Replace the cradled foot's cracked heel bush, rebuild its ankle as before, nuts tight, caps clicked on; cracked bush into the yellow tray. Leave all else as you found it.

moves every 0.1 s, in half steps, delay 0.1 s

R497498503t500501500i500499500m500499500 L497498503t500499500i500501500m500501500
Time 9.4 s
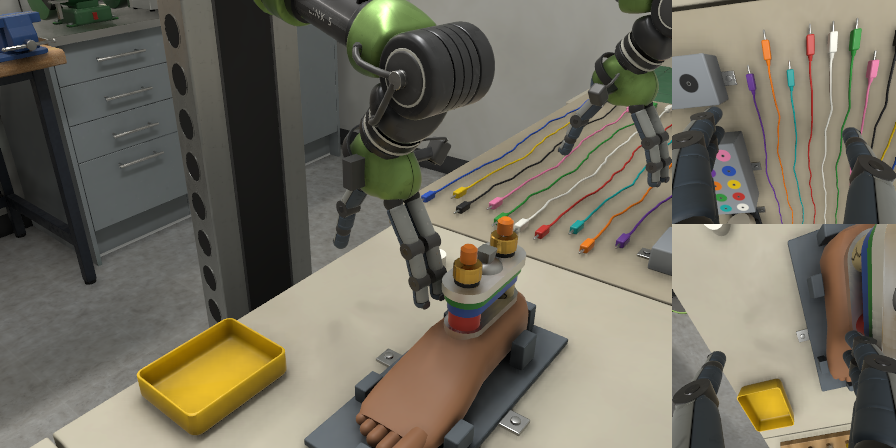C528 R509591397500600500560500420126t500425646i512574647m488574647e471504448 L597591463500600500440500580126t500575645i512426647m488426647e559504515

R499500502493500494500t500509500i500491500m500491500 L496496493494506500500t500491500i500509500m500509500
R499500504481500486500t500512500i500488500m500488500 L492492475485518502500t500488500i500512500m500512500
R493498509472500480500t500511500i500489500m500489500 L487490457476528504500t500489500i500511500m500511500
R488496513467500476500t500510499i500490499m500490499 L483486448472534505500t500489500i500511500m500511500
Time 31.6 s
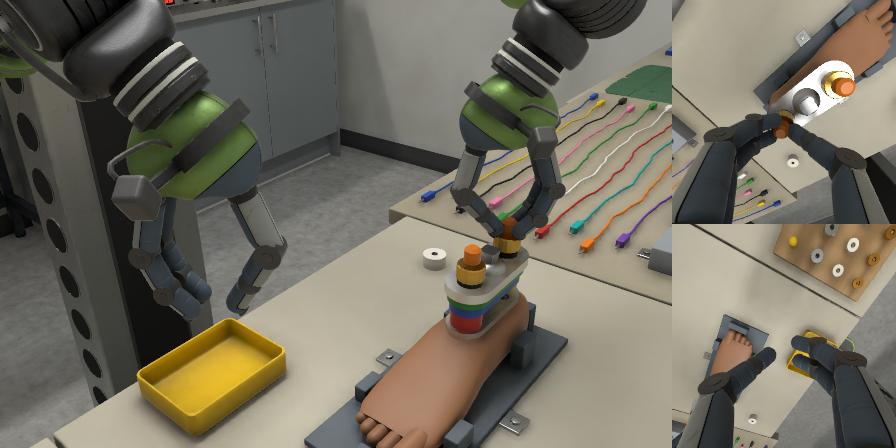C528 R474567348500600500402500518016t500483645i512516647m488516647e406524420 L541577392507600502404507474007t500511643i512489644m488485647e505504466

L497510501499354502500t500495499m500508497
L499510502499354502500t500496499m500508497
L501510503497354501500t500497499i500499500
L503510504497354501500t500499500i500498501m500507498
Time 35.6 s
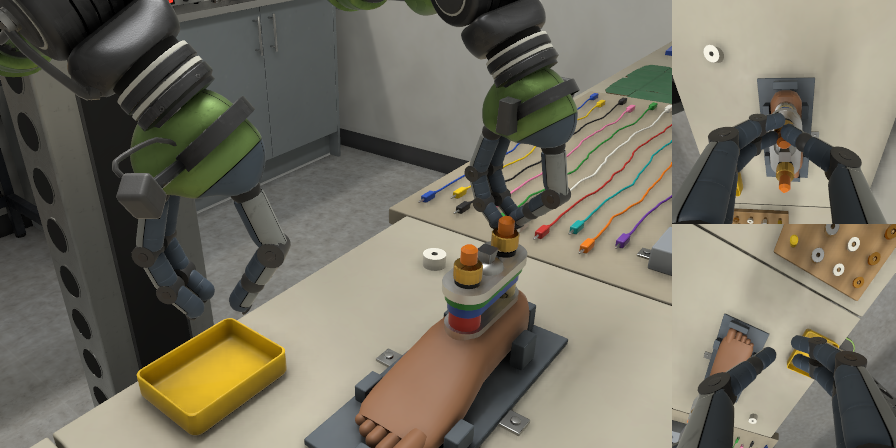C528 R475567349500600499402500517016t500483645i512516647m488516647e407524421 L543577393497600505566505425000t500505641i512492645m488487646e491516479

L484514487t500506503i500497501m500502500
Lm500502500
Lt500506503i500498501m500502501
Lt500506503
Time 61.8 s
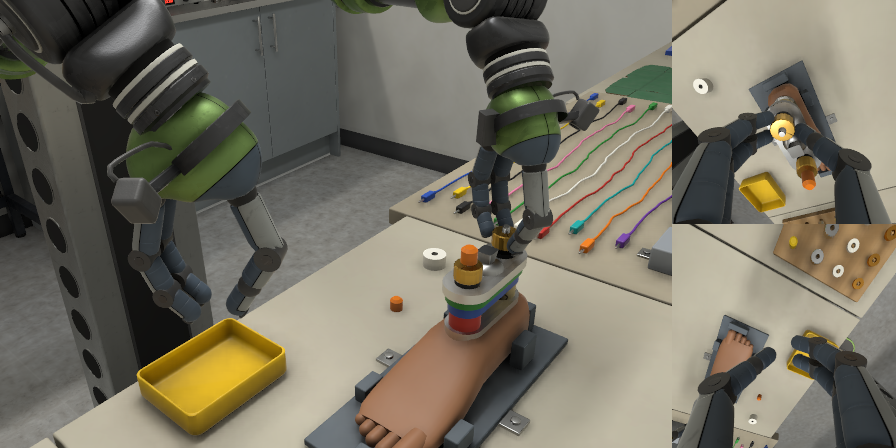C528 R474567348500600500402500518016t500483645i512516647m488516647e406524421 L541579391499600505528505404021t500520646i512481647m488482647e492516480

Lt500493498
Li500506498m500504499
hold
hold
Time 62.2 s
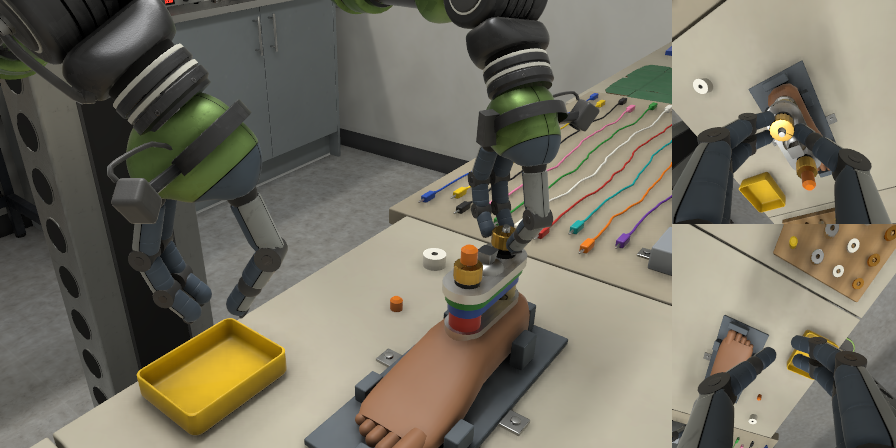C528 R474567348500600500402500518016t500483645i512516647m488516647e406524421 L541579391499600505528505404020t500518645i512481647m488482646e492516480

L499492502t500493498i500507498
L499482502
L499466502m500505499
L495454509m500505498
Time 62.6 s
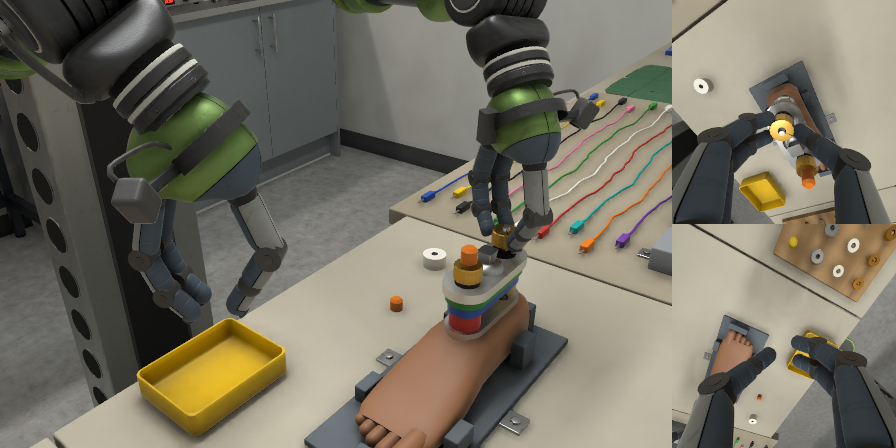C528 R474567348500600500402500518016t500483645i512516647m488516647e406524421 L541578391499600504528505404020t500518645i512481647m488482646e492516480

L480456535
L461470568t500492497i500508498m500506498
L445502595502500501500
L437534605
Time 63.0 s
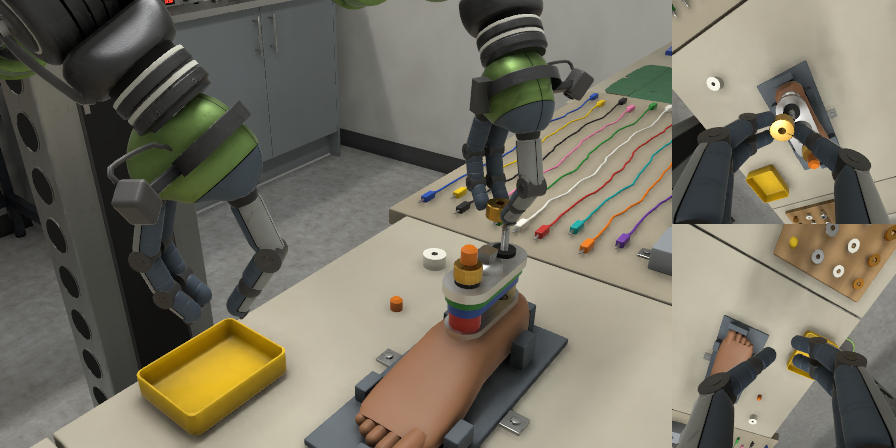C528 R474568348500600500402500518016t500483645i512516647m488516647e406524421 L537572397499600504528504404019t500518645i512482647m488482646e487520488

L442566601
L448590588
L459610571
L467620555
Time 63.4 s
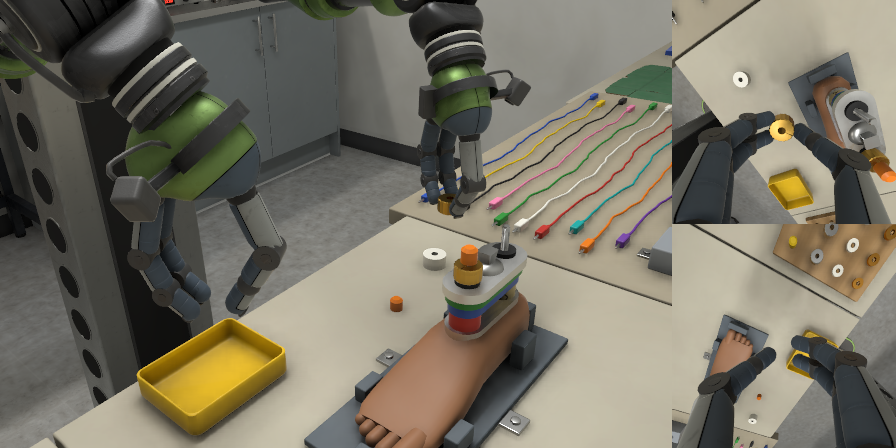C528 R474567348500600500402500518016t500483645i512516647m488516647e406524421 L528583413498600505528505404019t500518645i512482647m488482646e478524503

L476620539500502500500
L482612527
L490594515
L495576511
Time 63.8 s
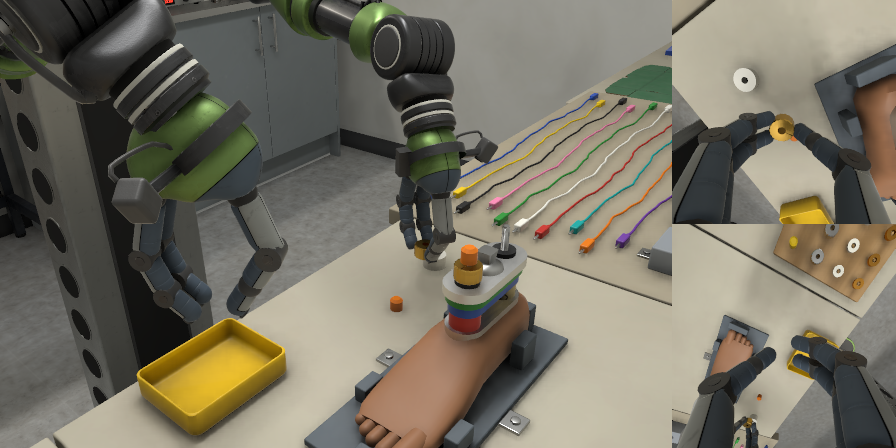C528 R474567348500600500402500518016t500483645i512516647m488516647e406524420 L524603420498600505527506404019t500518645i512482647m488482646e477524505

L497550505
L499530502
L500514500
L499508502t500494498i500506498m500504499
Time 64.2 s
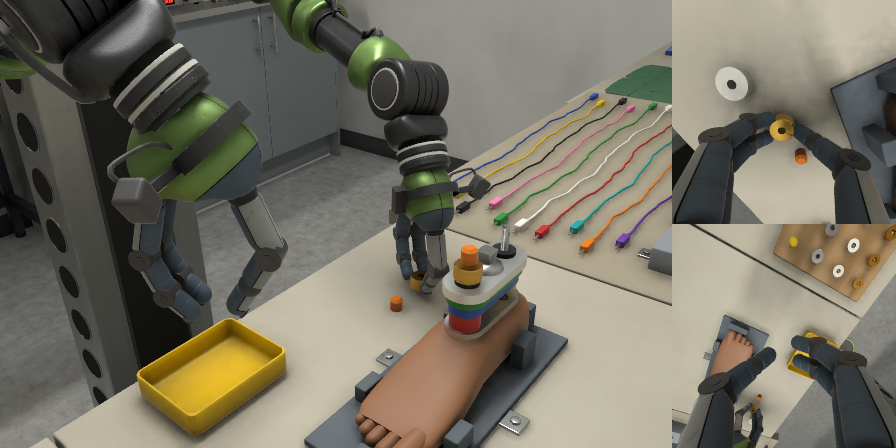C528 R474567348500600500402500518016t500483645i512516647m488516647e406524420 L524612420498600505527505404019t500518645i512482647m488482646e478524504

Lt500498499i500502499m500501499
Lt500501500i500499500m500499500
Lt500502500i500498500m500498500
Lt500503500i500497500m500497500
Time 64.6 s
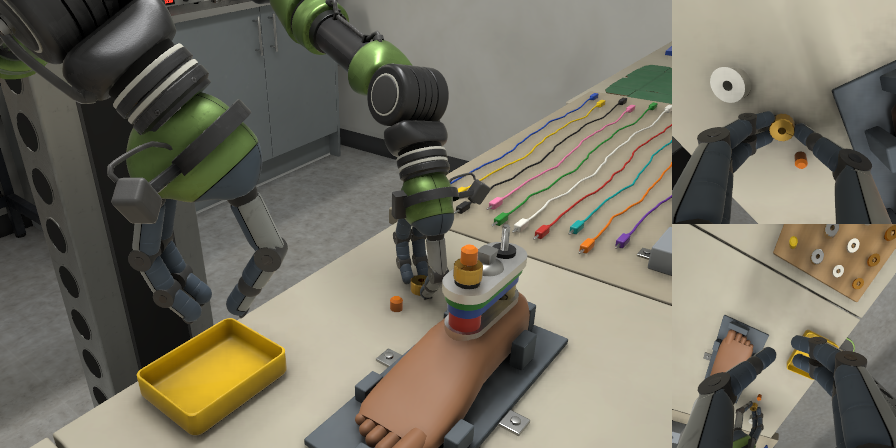C528 R474567348500600500402500518016t500483645i512516647m488516647e406524421 L524613420498600505527505404022t500519645i512480647m488481646e478524503

Lt500503500i500497500m500497500
Lm500498500
Lt500502500
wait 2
R517496511t500502499i500498499m500498499 L499492502
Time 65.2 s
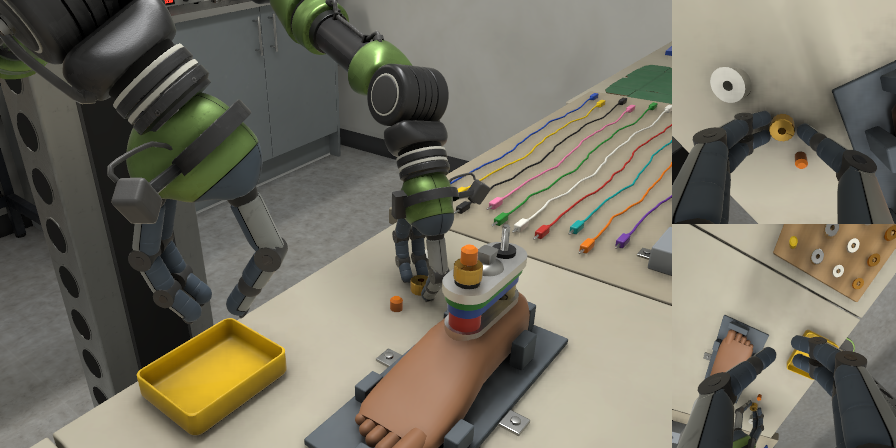C528 R474567348500600500402500518016t500483645i512516647m488516647e406524420 L524613420498600505527505404029t500523645i512477647m488478646e478524504

R536494523t500507498i500494498m500494498 L499484502
R562492536t500502499i500497499m500497499 L499464502m500499500
R581492548501500503500t500507498i500493498m500493498 L499446502t500504500i500496499m500495500
R597490556t500497502i500502501m500502501 L503424504t500506500i500494499m500493500
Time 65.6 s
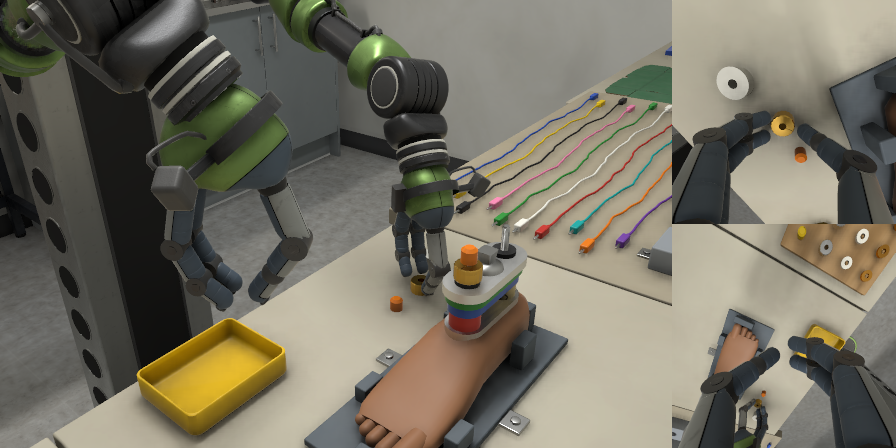C528 R483567353500600500402500518008t500487644i512512645m488512645e409524420 L523608420498600505527505404030t500524645i512477647m488477646e477524505

R605490563501500503500t500497502 L509408509498500499500i500495500
R610490563 L520396517m500497500
R611492564499500502500 L534392526498500499500
R610494565 L552396538498500499500
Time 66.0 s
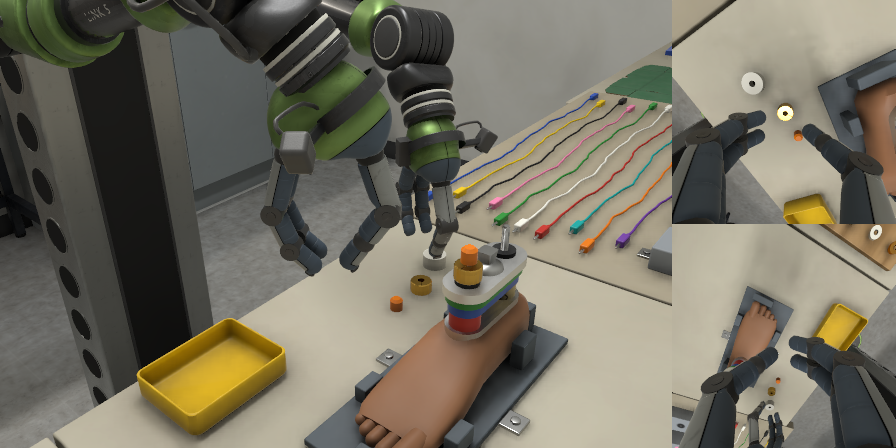C528 R501565363498600500402498518012t500485646i512514646m488514646e417522418 L527592422499600504527504404040t500529645i512472647m488472646e475525509

R610494563501500503500 L566406547497500501500
R603498562 L579418556
R597502556 L586432560498500499500
R581508548 L592444565498500499500
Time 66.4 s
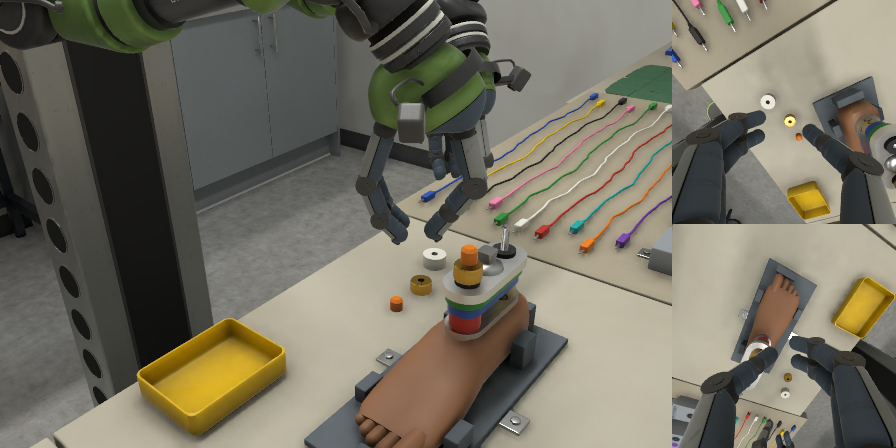C528 R519565373496600501402496518013t500484646i512514646m488514646e428519416 L539577431499600502527502404040t500529645i512472647m488472646e476525510

R566510538500500500500 L594456566498500499500
R545514527 L592466565498500499500
R528514519 L588474561
R511512510 L576482553498500499500
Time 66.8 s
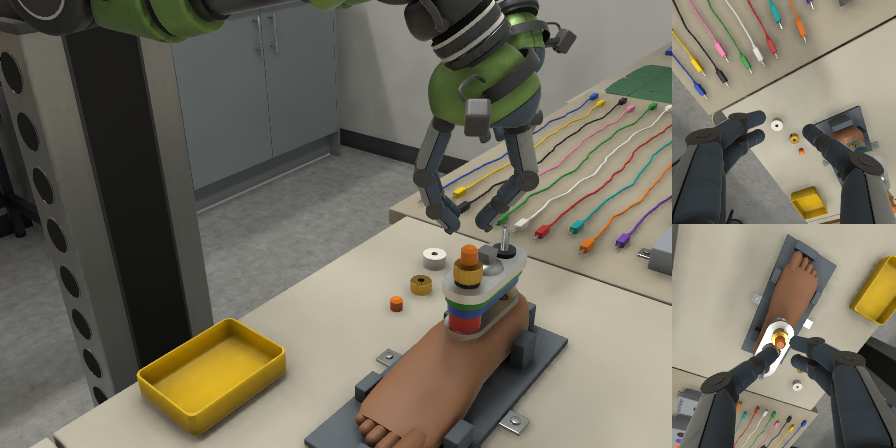C528 R529568378495600500402495518013t500484646i512514646m488514646e435516416 L555571442499600501527501404041t500529645i512472647m488472646e480524508

L562488545
L545492534
L531496523499500497500
L518498514
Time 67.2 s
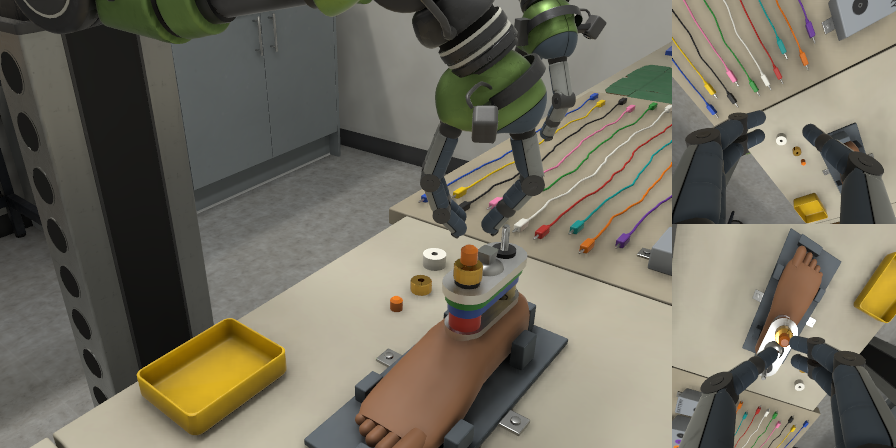C528 R529568379496600501402496518013t500484646i512514646m488514646e435516416 L564569448499600500527500404041t500529645i512472647m488472646e485524507

hold
hold
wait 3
R498498499 L496498500
L494498499
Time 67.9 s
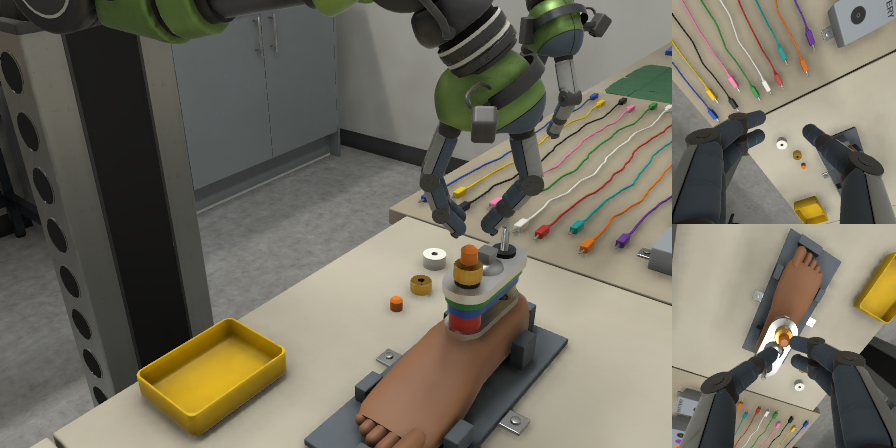C528 R529568379496600501402496518013t500484646i512514646m488514646e435516416 L566570449500600500527500404041t500529645i512472647m488472646e485524507

hold
hold
hold
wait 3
R497522501
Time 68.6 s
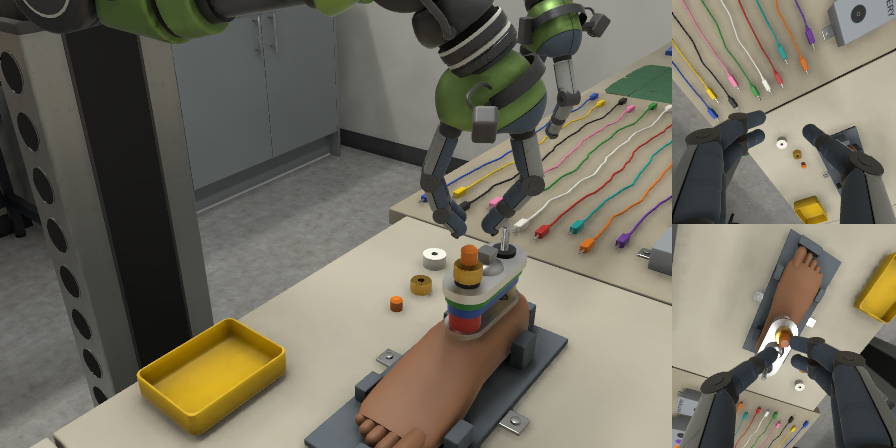C528 R529568378496600501402496518013t500484646i512514646m488514646e435516416 L565570448500600500527500404041t500529645i512472647m488472646e485524507

R497542501501500503500
R497552501
R498546499
R498534499
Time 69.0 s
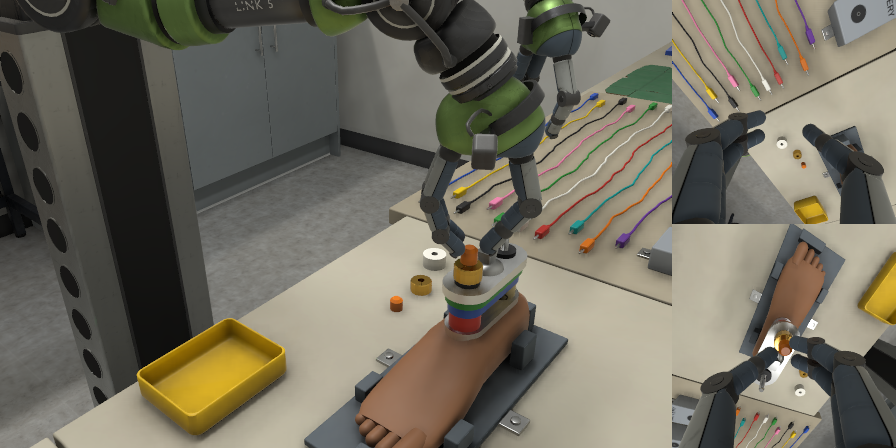C528 R529576378494600501402494518013t500484646i512514646m488514646e436516415 L565570448500600500527500404041t500529645i512472647m488472646e485524507

R497524501
R497514501
R497516501499494502500
R497516501499456502500
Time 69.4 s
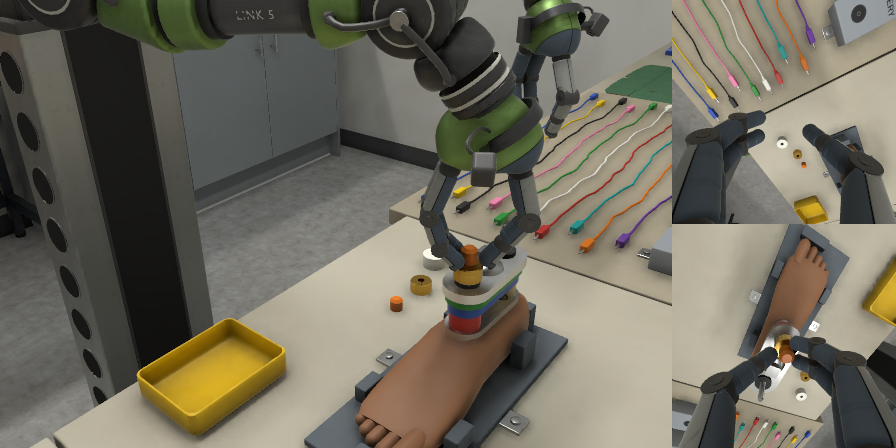C528 R529577378494600501402494517013t500484646i512515646m488514646e436515415 L565569449500600499527499404041t500529645i512472647m488472646e485524507

R496516503501414503500i500500501m500500501
R496516503502378501500
R495514502503362499500
R495514502504356497500m500501502
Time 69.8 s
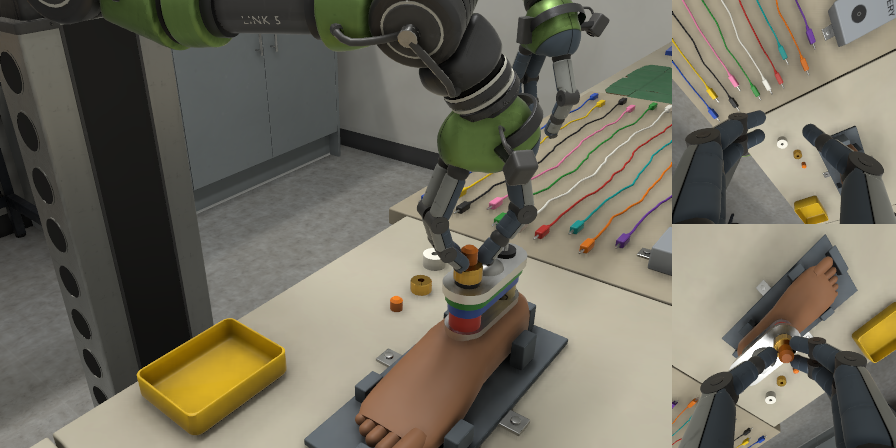C528 R529578379493600497408492461013t500484646i512515646m488514646e440513411 L565569449500600499527499404041t500529645i512472647m488472646e485524507

R495514502504356497500i500500502
R495514502503354499500t500501500i500500502
R496514503503354499500m500502502
R495516502503354499500i500501502
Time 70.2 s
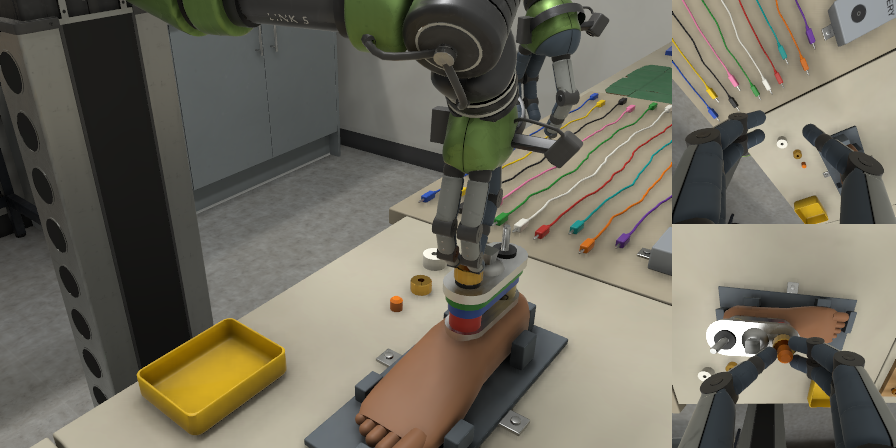C528 R529577379498600492467492406012t500484646i512513646m488513646e449505405 L565569449500600500527499404041t500529645i512472647m488472646e485524507

R495516502504354500500m500503502
R494516504504354502500t500502499i500502502m500504503
R492516503503354504500
R491516504503356504500m500505503
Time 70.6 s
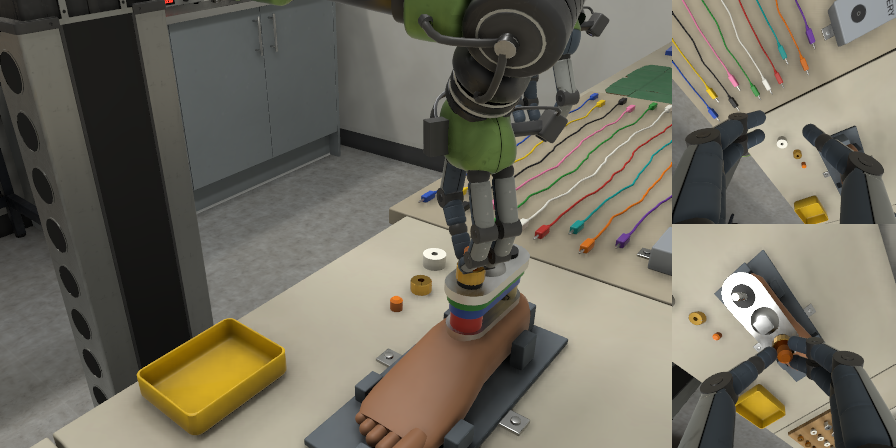C528 R529577378504600493548492413012t500483645i512513646m488512646e461494402 L565569449500600500527499404041t500529645i512472647m488472646e485524507

R491516504503356504500i500503502
R491516504503354504500i500504502m500506503
R489516503502354505500i500505503m500507503
R490516502500354504500t500503499m500508503
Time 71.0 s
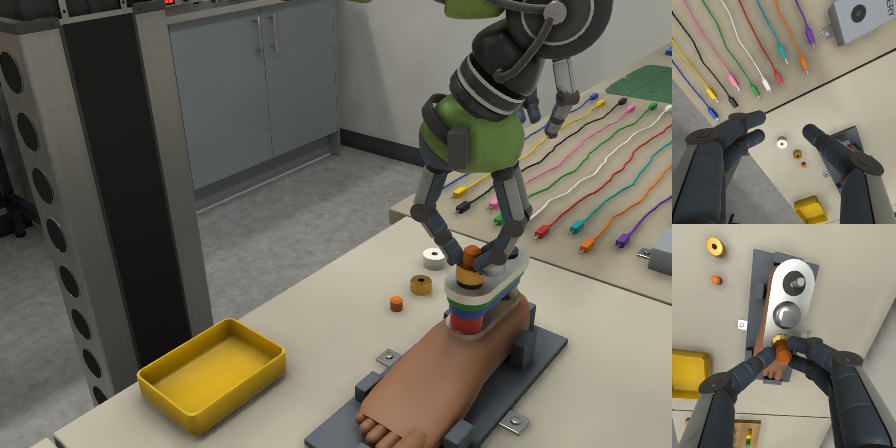C528 R529577378507600498597492477011t500483645i512512646m488511646e468487404 L565569449500600500527499404041t500529645i512472647m488472646e485524507

R490516502500354504500t500504499i500506503m500509503
R493516501499354502500m500510504
R494514499499354502500t500504500i500507504
R496514500497354501500m500511504
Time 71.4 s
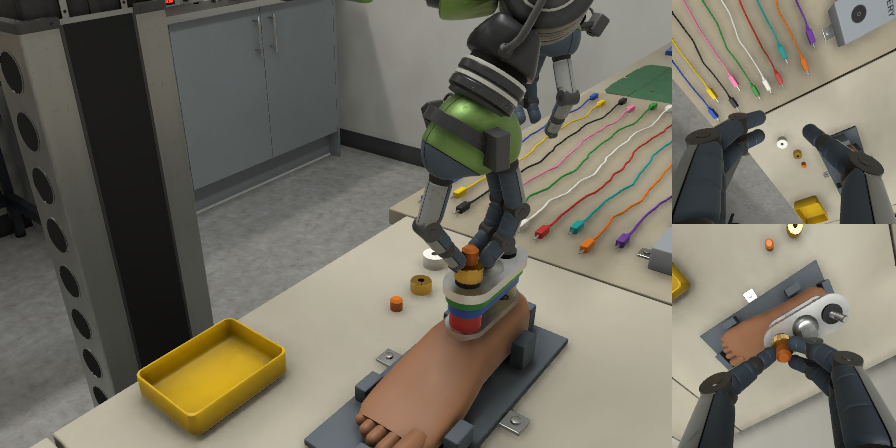C528 R529577378506600504582492556010t500485645i512513646m488512646e461498411 L565569449500600499527499404041t500529645i512472647m488472646e485524507

R496516500496354503500m500511504
R497516501496356503500i500507503m500504501
R497516501497356501500m500496498
R497516501497356501500m500494497
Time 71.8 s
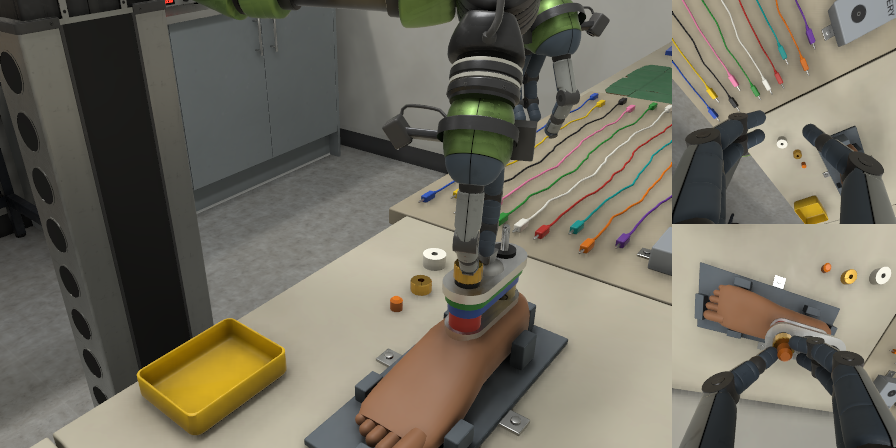C528 R529577378501600507513493599014t500486645i512514647m488519649e450508416 L565569449500600500527499404041t500529645i512472647m488472646e485524507

R497516501498354499500m500495498
R496516503496356498500t500501500i500506503
R496514503497362496500t500498500i500508503m500501500
R495506502496398495500t500495500i500509503m500502500
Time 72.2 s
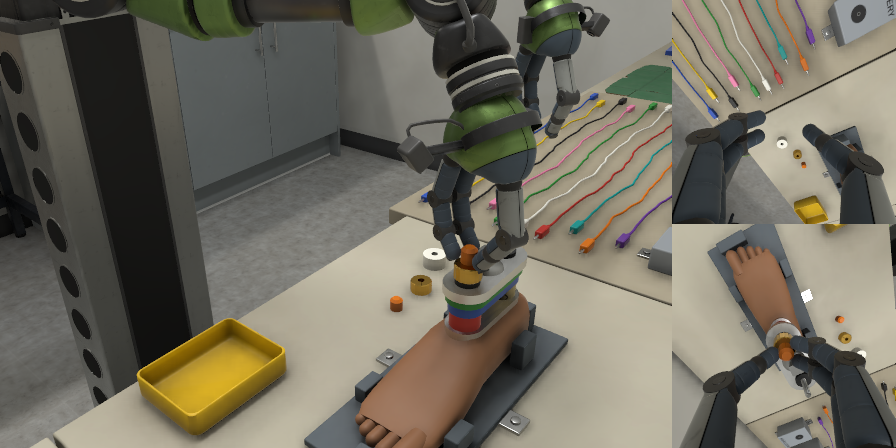C528 R530577378495600505436493577012t500486645i512515647m488515647e440514417 L565569449500600500527499404041t500529645i512472647m488472646e485524507

R494496499496442495500t500495500
R494494499i500509502
Ri500506501 L498498499
R496494500499498497500i500497498
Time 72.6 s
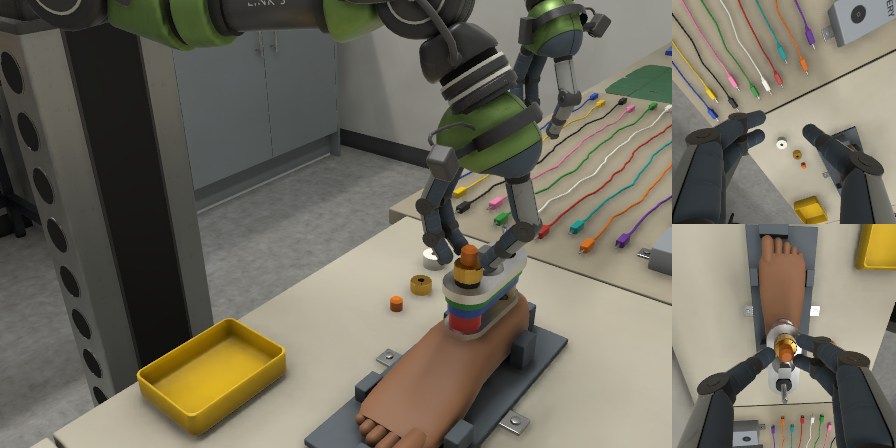C528 R530577378495600503419495558022t500481645i512524649m488517647e436516417 L565570448500600500527500404041t500529645i512472647m488472646e485524507

Ri500494498
hold
hold
R498500499500544500500
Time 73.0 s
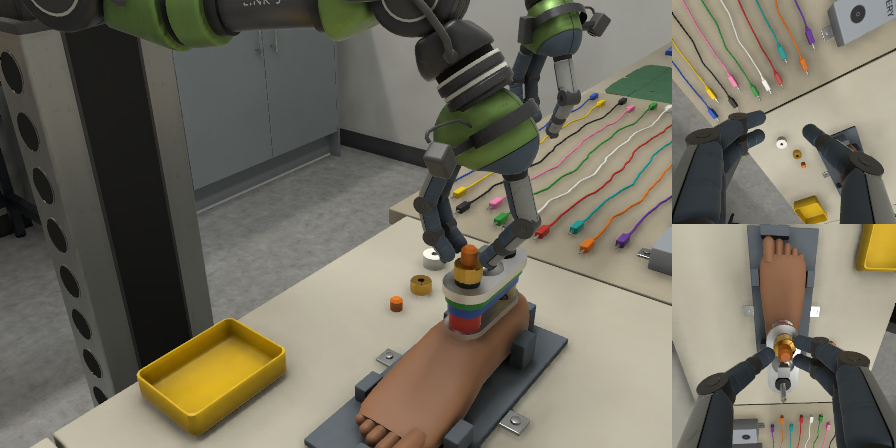C528 R529576378496600502419496558019t500481645i512518647m488517647e436516418 L565569448500600500527500404041t500529645i512472647m488472646e485524507

R498500499500588500500
R498498499500624500500
R496498500498638499500
R498496499498642499500
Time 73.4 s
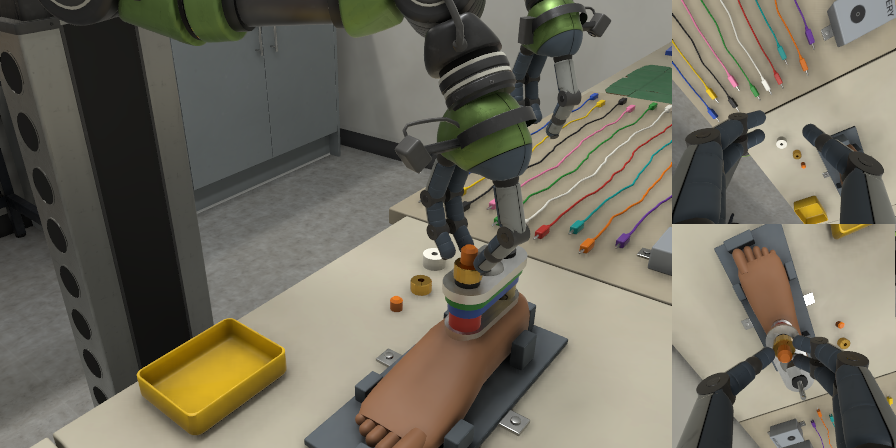C528 R529577378498600505465494593019t500481645i512518647m488517647e441513418 L565569448500600500527500404041t500529645i512472647m488472646e485524507

R496496500498644499500
R496496498497644501500
R496498500497644501500
R496498500499644502500
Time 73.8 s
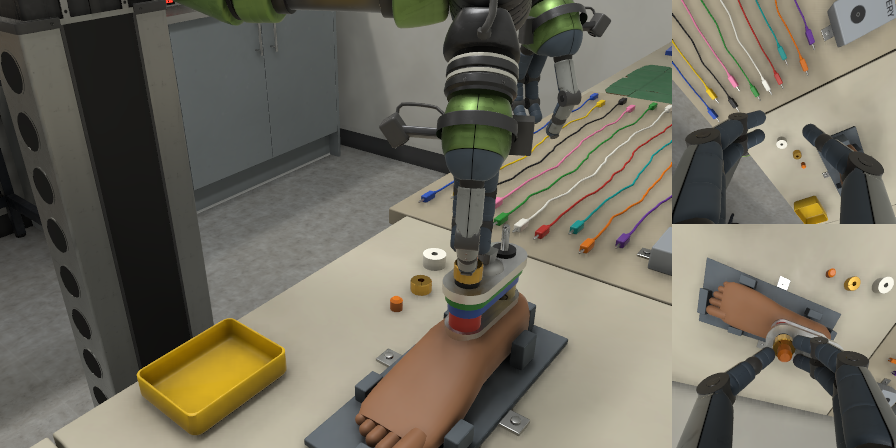C528 R529577378502600504546495589019t500481645i512518647m488517647e453506416 L565569448500600500527500404041t500529645i512472647m488472646e485524507

R495498502499644502500
R495496502499644502500
R495496502499642502500
R495496502500642500500
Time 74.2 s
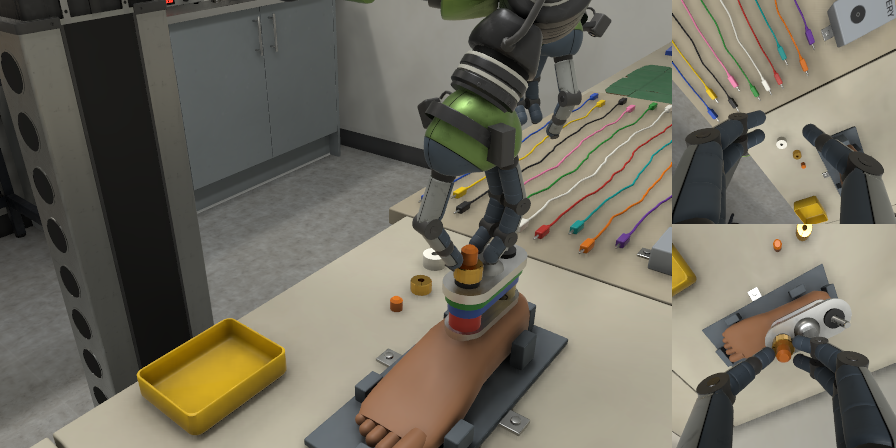C528 R529577378505600501597495525019t500481645i512518647m488517647e465493409 L565569448500600500527500404041t500529645i512472647m488472646e485524507

R495496502500642500500
R495496502500644500500
R495496502500644500500
R494498504502644501500
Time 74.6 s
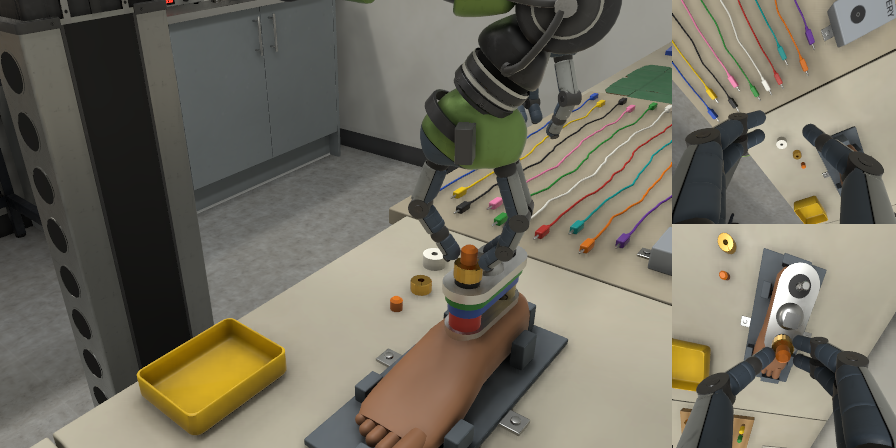C528 R529577379504600496584495446019t500481645i512518647m488517647e467488403 L565569448500600500527500404041t500529645i512472647m488472646e485524507

R495498502503644499500
R496496503501644498500
R497498501501644498500
R498498504501644498500
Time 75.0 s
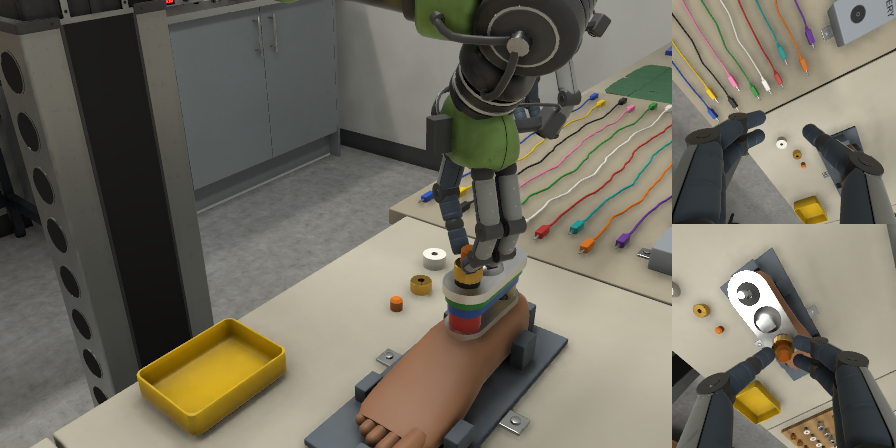C528 R529577379500600494516494401019t500481645i512518647m488517647e456499402 L565569448500600500527500404041t500529645i512472647m488472646e485524507

R499498502501644498500t500503500i500497500m500497500
R499498502501642498500t500505498i500495498m500495498
R499498502501642498500t500502500i500497500m500498500
R497498501501642498500t500506498i500495498m500495498
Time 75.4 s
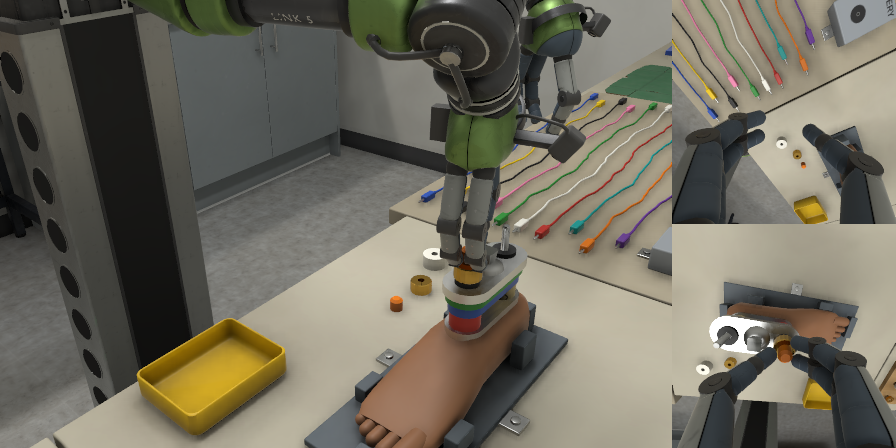C528 R529577378496600496438494422012t500485644i512514646m488514646e444509407 L565569448500600500527500404041t500529645i512472647m488472646e485524507

R497498501501644498500t500512496i500491497m500490497
R498498499499642497500t500499501i500501501m500501501
R499498497499636497500
R499504497498602499500i500505502m500505502
